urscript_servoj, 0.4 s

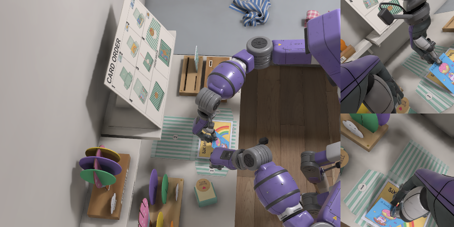R joints 114 8 -80 69 78 -91 61, 543 47 96, -54 4 -84, 84 0 -54, 0, tips 15 41 125, 23 55 125, 6 54 126, -10 43 56. L joints 109 68 -70 126 65 -66 41, 504 193 171, 8 -3 -100, -94 34 -9, 0, tips 21 -44 80, 18 -48 124, 6 -43 74, -10 -40 66. Torso joints 364. Base. Camera 475 878 1596, 14 -52 -84, -99 -11 -9
servoj([1.9922, 0.1461, -1.4046, 1.2042, 1.3549, -1.5936, 1.0615]) # right
rq_move(255) # right
set_thumb([0.015, 0.041, 0.125]) # right
set_index([0.023, 0.055, 0.125]) # right
set_middle([0.006, 0.054, 0.126]) # right
set_ring([-0.010, 0.043, 0.056]) # right
servoj([1.9019, 1.1904, -1.2206, 2.2022, 1.1412, -1.1579, 0.7083]) # left
rq_move(255) # left
set_thumb([0.021, -0.044, 0.080]) # left
set_index([0.018, -0.048, 0.124]) # left
set_middle([0.006, -0.043, 0.074]) # left
set_ring([-0.010, -0.040, 0.066]) # left
set_torso([0.364])
set_base([0.000, 0.000, 0.0000])

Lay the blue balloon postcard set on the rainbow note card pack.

servoj([1.9872, 0.1348, -1.4071, 1.1704, 1.3497, -1.5840, 1.0404]) # right
rq_move(254) # right
set_thumb([0.016, 0.041, 0.125]) # right
set_index([0.018, -0.048, 0.125]) # left
set_middle([0.006, -0.044, 0.074]) # left
